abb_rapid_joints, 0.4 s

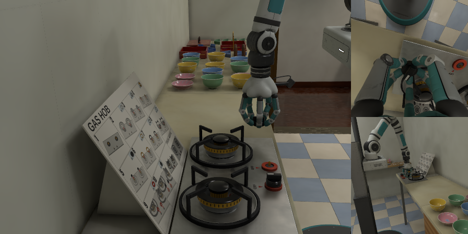R joints -24 34 131 -1 15 -26, 399 152 82, 0 -1 -100, 63 78 -1, 30, tips 0 -24 146, 22 -7 145, 14 18 145, -14 18 145, -23 -7 145. Torso joints 840. Base. Camera 505 1265 521, 13 -93 -35, -99 -13 -4
MoveAbsJ [-24.1,34.1,131.2,-0.6,14.9,-26.1], vmax, fine, tool0;
g_MoveTo 30.2;
Set_thumb [0.0,-23.5,145.8];
Set_index [22.4,-7.4,145.1];
Set_middle [13.8,18.3,145.2];
Set_ring [-13.7,18.3,145.1];
Set_little [-22.5,-7.0,145.3];
Set_torso [839.6];
Set_base [0.0,0.0,0.0];

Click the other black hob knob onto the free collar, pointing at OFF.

MoveAbsJ [-37.1,35.7,124.2,0.9,20.1,-23.1], vmax, fine, tool0;
g_MoveTo 15.6;
Set_thumb [0.0,-5.7,135.7];
Set_index [-0.6,-3.4,132.1];
Set_middle [-0.3,-0.5,132.2];
Set_ring [0.2,0.3,132.1];
Set_little [1.5,-3.0,131.3];
Set_base [0.0,0.1,0.0];
